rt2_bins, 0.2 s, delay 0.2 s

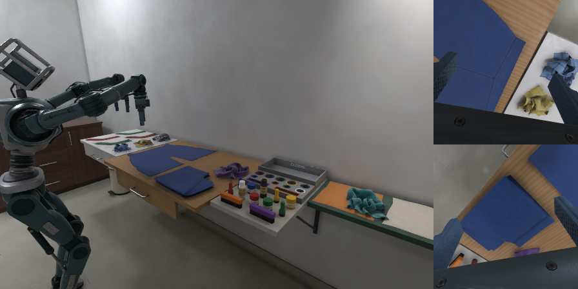R 506 -291 1181, 0 0 -100, 40 92 0, 107. L 535 168 1191, 0 0 -100, -33 94 0, 107. Base. Camera 85 -1475 1403, 59 76 -29, 79 -62 -1

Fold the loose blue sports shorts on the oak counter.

0 131 134 125 129 127 109 14 131 135 124 128 128 155 14 128 128 128
